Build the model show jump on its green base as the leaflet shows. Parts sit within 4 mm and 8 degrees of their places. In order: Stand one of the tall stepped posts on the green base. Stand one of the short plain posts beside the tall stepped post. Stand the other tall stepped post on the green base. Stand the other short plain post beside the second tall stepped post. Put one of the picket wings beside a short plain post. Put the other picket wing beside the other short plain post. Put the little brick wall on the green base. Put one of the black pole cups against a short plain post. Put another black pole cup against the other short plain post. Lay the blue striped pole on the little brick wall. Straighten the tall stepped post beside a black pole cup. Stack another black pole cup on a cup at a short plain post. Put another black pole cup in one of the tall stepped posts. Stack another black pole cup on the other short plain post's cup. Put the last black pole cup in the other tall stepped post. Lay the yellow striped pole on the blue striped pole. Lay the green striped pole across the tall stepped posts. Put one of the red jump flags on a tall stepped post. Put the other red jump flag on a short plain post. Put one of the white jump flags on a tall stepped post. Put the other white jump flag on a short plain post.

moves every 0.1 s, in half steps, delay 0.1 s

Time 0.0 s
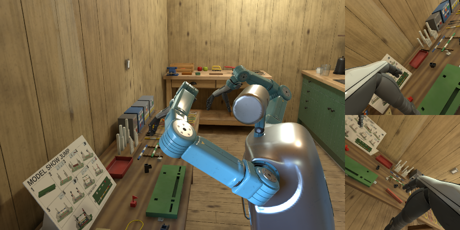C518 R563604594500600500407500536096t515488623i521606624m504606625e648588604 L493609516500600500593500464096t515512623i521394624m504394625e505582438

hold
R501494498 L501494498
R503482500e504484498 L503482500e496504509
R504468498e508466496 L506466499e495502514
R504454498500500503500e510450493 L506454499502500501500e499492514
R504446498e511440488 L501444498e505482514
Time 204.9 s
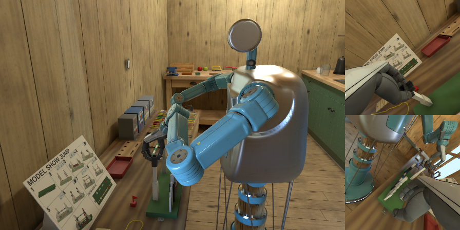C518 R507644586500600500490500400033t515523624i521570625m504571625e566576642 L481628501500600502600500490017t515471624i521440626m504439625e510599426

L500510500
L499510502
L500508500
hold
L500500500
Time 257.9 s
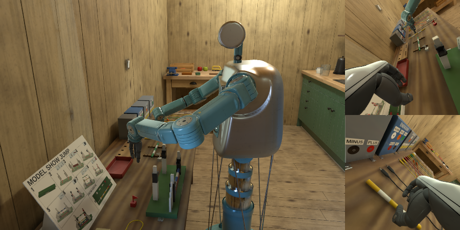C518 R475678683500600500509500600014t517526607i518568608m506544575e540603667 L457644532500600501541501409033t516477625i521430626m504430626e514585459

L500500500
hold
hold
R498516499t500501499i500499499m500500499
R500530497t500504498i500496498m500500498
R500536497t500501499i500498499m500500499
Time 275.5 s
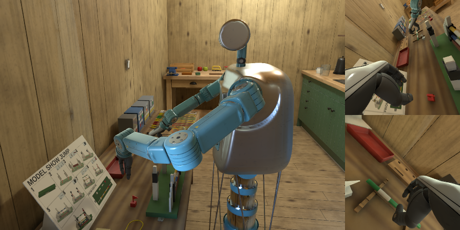C518 R471675632500600500401500513012t518528606i518566607m506543574e557593650 L451645496500600500541500409033t516477625i521430626m504430626e509585423

R500538497
R498532499
R500520500
hold
hold
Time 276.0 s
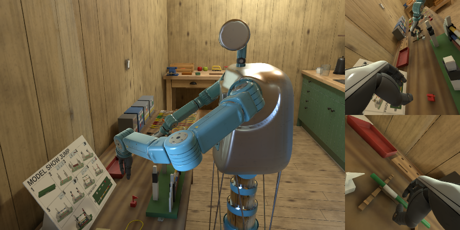C518 R471683631500600501401500514011t518528607i518566607m506543574e556598647 L451645496500600500541500409033t516477625i521430626m504430626e509585423

Rt500502500i500498501
Rt500504500i500496501
Rt500504500i500495500
Rt500503500i501495500
Rt500502500i501495500
Rt500502500i501495500
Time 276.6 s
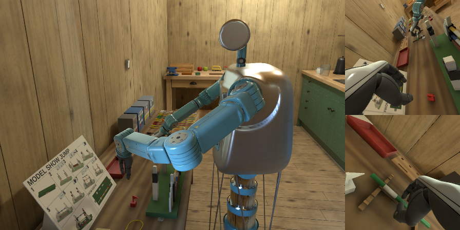C518 R471683631500600501401500514005t518532607i518561608m506543574e556598647 L451645496500600500541500409033t516477625i521430626m504430626e509585423

Rt500502500i500495500
Rt500503500i500495500
Rt500501500i500500499
Rt500501498i501497498m500500499
Rt500503497i501495496m500500497
Rt500506496i501492496
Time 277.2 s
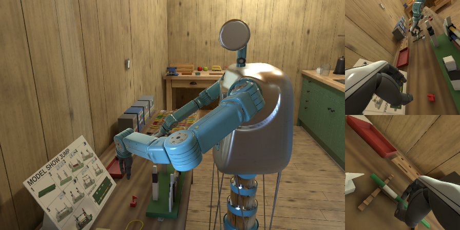C518 R471683631500600501401500514001t518534607i519557608m506543574e556598647 L451645496500600500541500409033t516477625i521430626m504430626e509585423

Ri501493496m500500497
R502490501t501507497i502492496m500500497
R502478501m500500497
R500464500m500500497
R500460500m500500497e502472517
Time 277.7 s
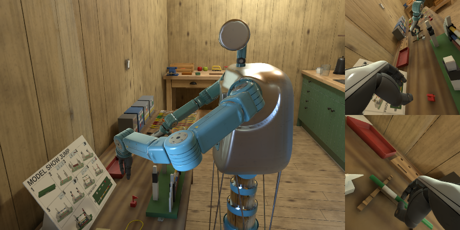C518 R471681631500600501401500514000t518534606i519556608m507543569e556597648 L451645496500600500541500409033t516477625i521430626m504430626e509585423

R500464500e501474516
R500474500m500500497
R500486500
hold
Rm500501498
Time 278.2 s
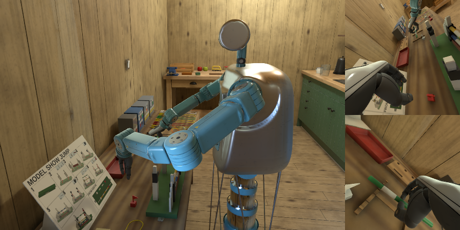C518 R471673631500600501401500514000t518534606i520556608m507543565e557592651 L451645496500600500541500409033t516477625i521430626m504430626e509585423

R500500500
R500498500
R500482497
R498464493
R497442478497500500500
R495428459
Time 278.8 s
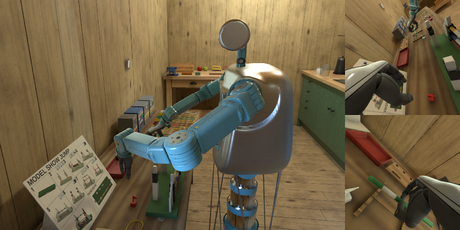C518 R471668630500600501401500514001t518534606i520556608m507544563e557591652 L451645496500600500541500409033t516477625i521430626m504430626e509585423

R494428438
R491436421498500499500
R491446408
R489452404497500500500
R490456403e451512471
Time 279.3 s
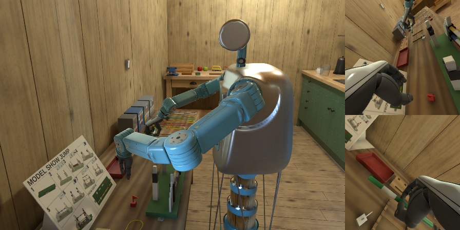C518 R469651611500600499401500514001t518534606i520556608m507544563e553589651 L451645496500600500541500409033t516477625i521430626m504430626e509585423

R491458401498502499500
R497458400498502499500
R501458401497500500500
R506458402
R510458403497500500500e445508449
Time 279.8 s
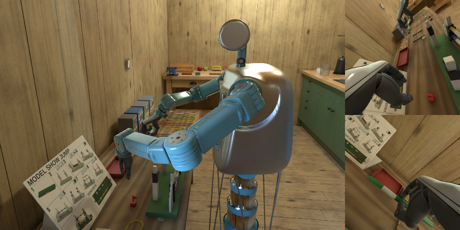C518 R468639585499600497401500515001t518534606i520556608m507544563e540593642 L451645496500600500541500409033t516477625i521430626m504430626e509585423

R514458404e443504445
R519458404e445504439
R524458403498500499500e449506435
R529458404e451504429
R532460407497502500500e454502424
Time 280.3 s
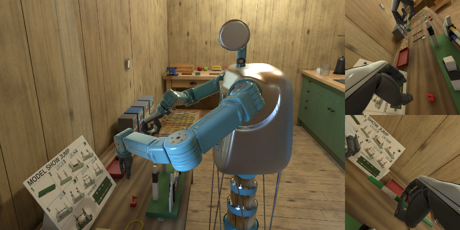C518 R473628559499600495401500515001t518534606i520556608m507544563e526595627 L451645496500600500541500409033t516477625i521430626m504430626e509585423

R535462406e457500421
R536474405498500499500
R535494406498500499500e468496419
R528532421497500500500e476486445
R523570442e489496467
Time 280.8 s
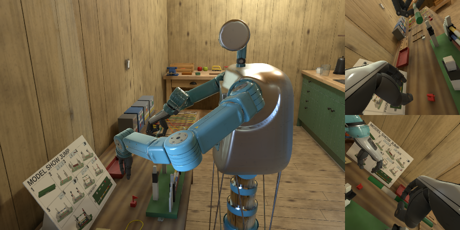C518 R482622534499600494401500516001t518534606i520556608m507544563e516595605 L451645495500600500541500409033t516477625i521430626m504430626e509585423

R513588470e508520486
R506588489497500500500e518534499
R501570498e519528504
R500548500e513518502
R500522500
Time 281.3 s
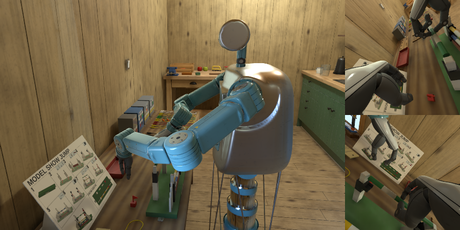C518 R485642528499600492401500516001t518534606i520556608m507544563e517599601 L451644496500600500541500409033t516477625i521430626m504430626e509585423

R500508500
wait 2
R500500500
R500504500498500499500t502507497m500501499
R499508502
R499510502
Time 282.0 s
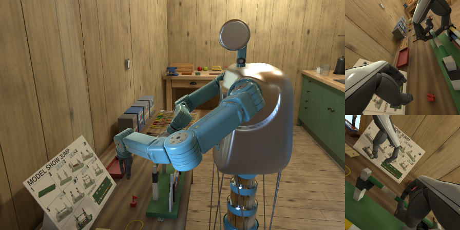C518 R485645528499600492401500516001t518534606i520556608m507545563e518600601 L451645496500600500541500409033t516477625i521430626m504430626e509585423

R500510500
R500508500
R500508500
R500510500
R500512500
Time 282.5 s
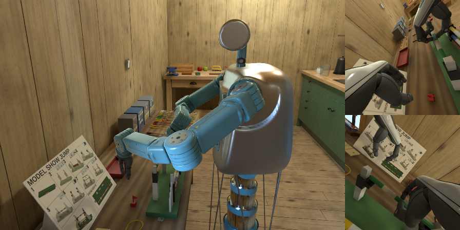C518 R485647528499600492401501516001t519534606i520556608m507545562e519601602 L451645496500600500541500409033t516477625i521430626m504430626e509585423

R500512500
R500512500499500502500
R500512500
R502510501
hold
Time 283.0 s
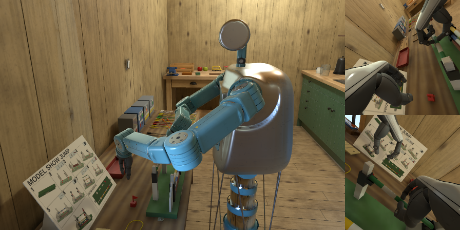C518 R484650528499600491401500516001t519534606i520556608m507545562e520602602 L451645496500600500541500409033t516477625i521430626m504430626e509585423

R500502500
hold
hold
hold
R500500500500496500500
R500500500500490500500
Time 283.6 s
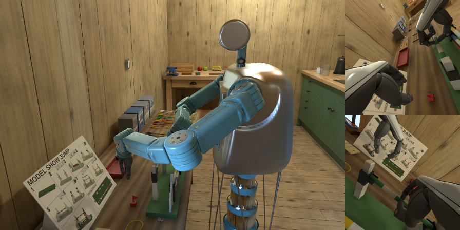C518 R485651528499600491401500516001t519534606i520556608m507545562e520603602 L451645496500600500541500409033t516477625i521430626m504430626e509585423

hold
hold
hold
hold
Rt501505497i500495497 L503510500500510500500t499501500i500499500m500499500
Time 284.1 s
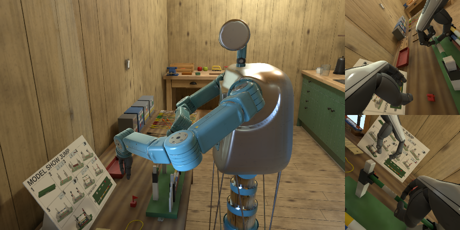C518 R485651528499600491401500512001t519534606i520556608m507545562e520602603 L451645496500600500541500409033t516477625i521430626m504430626e509585423

Rt500502499i500498499 L507520500500520500500i500498500m500498500
Rt500499500i500501500 L509528502500528500500
Rt500499500 L510534500500532500500
Rt500497500i500502500 L510536500500536500500
R500496500t500497500i500503500 L512538501500536500500
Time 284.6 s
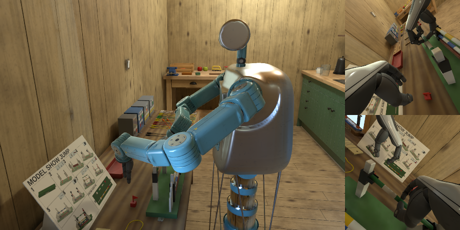C518 R485651528499600491401500512003t519534606i520557608m507545562e520602603 L453650496500600500523500403036t515478625i521428626m504428626e508588425

R500484500t500494500i500508500m500499502 L512536501500536500500
R499468502500498500500t499495501i499508500m500499506 L510536500500536500500
R498446503501488498500t499498500e482468514 L510538500500536500500
R496430512503478500500t499500500i498503500m500500506e480456527 L507538500500534500500
R492438541503470500500m500500506e493452562 L506536499499522502500
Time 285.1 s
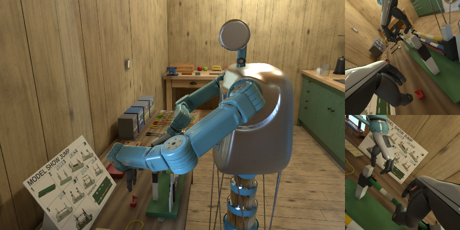C518 R484644529500600491400500509012t518527607i519565608m507544567e518599604 L456660496500600500490501400036t515478625i521428626m504428626e506593433

R488458573503466500500e514454595 L504530501499510502500
R486476592503462500500m500499504e532458611 L504518501
R490492597503462500500e547460612 L502506501500502500500
R497498598503462500500
R507500598503462502500
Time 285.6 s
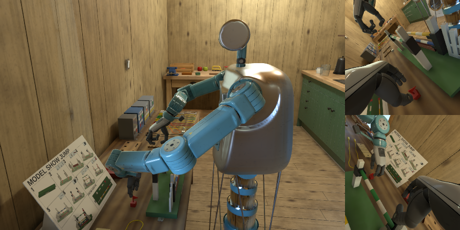C518 R482635547502600494403500478012t518528606i517566608m507543574e523588627 L457666496500600500479500402036t515478625i521428626m504428626e505596437

R524500595503462502500
R538502593504462501500
R548504586504462501500
R556508579502462501500
R555524571502462501500
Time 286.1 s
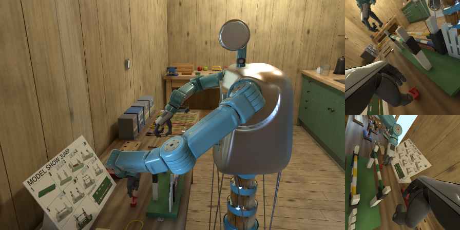C518 R489635572501600498416500446012t518528606i517566608m507543574e543578650 L457666496500600500479500402036t515478625i521428626m504428626e505596437

R545540561503466502500
R527546537503478500500
R512540517503488500500
R505524504
hold
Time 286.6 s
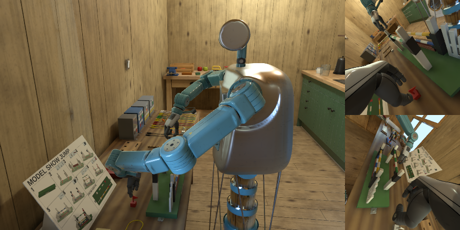C518 R499643585500600500432500427012t518528606i517566608m507543574e557574657 L457666496500600500479500402036t515478625i521428626m504428626e505596437

hold
R500500500
hold
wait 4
L500516500t500498500i500502500m500502500
L500534500498500499500
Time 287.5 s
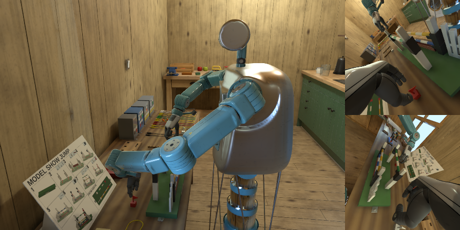C518 R499644585500600500432500426012t518528606i517566608m507543574e557575657 L457666496500600500479500402036t515478625i521428626m504428626e505596437

L502550501
L502556501
L502552501
L500538500
L500520500
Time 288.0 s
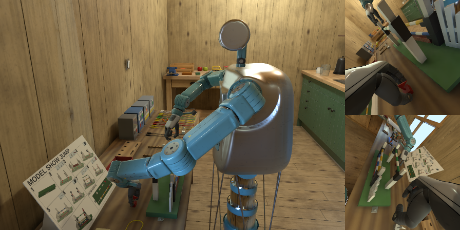C518 R499644585500600500432500426012t518528606i517566608m507543574e557575657 L457679496501600500479500402032t515476625i521430626m504430626e506601444

L498506499
hold
L500500500
Lt500496500i500505500m500504500
Lt500494500i500507500m500506500
Li500507500m500506500
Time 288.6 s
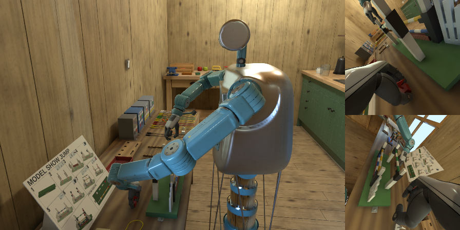C518 R499644585500600500432500426012t518528606i517566608m507543574e557575657 L457681496500600500479500402028t515475625i521432626m504432626e506602446

Lt500494499i500507499m500506499
Lt500495499i500507499m500506499
Lt500500499i500502500m500503500
Lt501494498i500505498m500502499
Lt501487496i500508497m500503498
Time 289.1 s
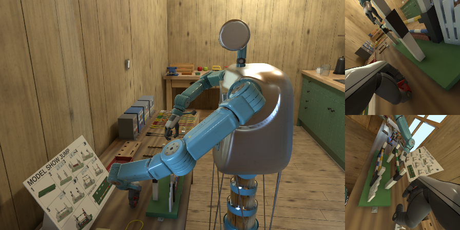C518 R499644585500600500432500426012t518528606i517566608m507543574e557575657 L457681496500600500479500402020t515472625i521438626m504438626e506602446

L500498500t502482495i499510496m500504498
L500488500
L500478500
L497472500500498500500
L496470502500494500500e497482478
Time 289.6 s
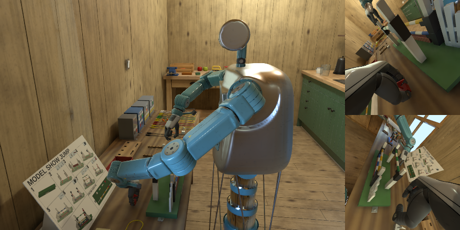C518 R499644585500600500432500426012t518528606i517566608m507543574e557575657 L457678496500600499480499402017t515470624i521438625m504438625e506601444

Re497494500 L492466501500482500500e500480470
L488460503500470500500e505480464
L484454505501460498500e507478460
L481450506503454500500
L480446507502452501500
